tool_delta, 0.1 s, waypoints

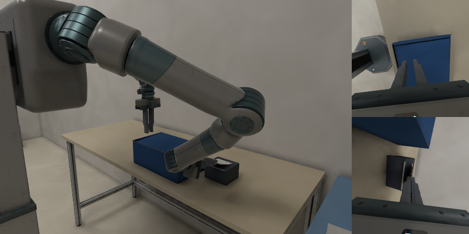R 165 422 949, 65 33 69, 22 -95 24, 0. L -141 341 1165, 0 100 0, 70 0 72, 20. Base. Camera 528, 0 23 97, 100 0 0

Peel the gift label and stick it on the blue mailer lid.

R507521500500500500501 L500501499500499501500 B500499500
